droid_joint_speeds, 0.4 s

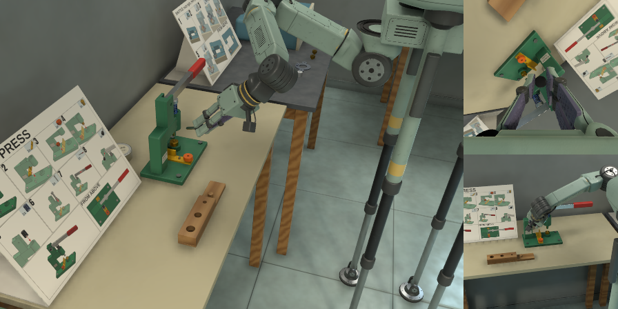R joints 3 113 -90 119 -110 98 -22, 616 355 168, 70 0 -72, 49 73 47, 20. Torso joints 620. Base. Camera 299 1324 788, 20 -80 -57, -96 -27 4

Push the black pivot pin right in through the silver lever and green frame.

[0.26, 0.02, -0.04, 0.48, -0.63, -0.01, -0.23, 1.00, 0.001, 0.000, 0.000, 0.000]
